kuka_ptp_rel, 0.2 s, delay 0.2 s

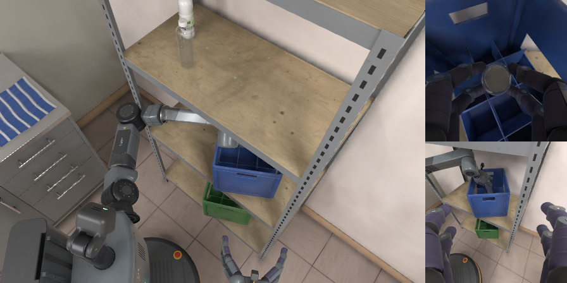R joints 54 39 -10 116 -83 88 -99, 495 -48 1163, 30 84 -46, 94 -34 -1, 151, tips 22 -87 176, 22 87 176, -22 87 176, -22 -87 176. L joints 51 87 -40 111 -127 84 -23, 620 528 890, 47 49 -74, 72 -70 -1, 34, tips 22 27 175, 22 -26 174, -22 -27 175, -22 27 174. Torso joints 444. Camera 364 -232 2132, 6 51 -86, 99 -14 -2

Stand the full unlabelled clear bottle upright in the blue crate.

L: PTP_REL {A1 0.05, A2 -1.40, A3 0.08, A4 -4.16, A5 3.04, A6 0.10, A7 -4.60}
L: GRIP(19.1)
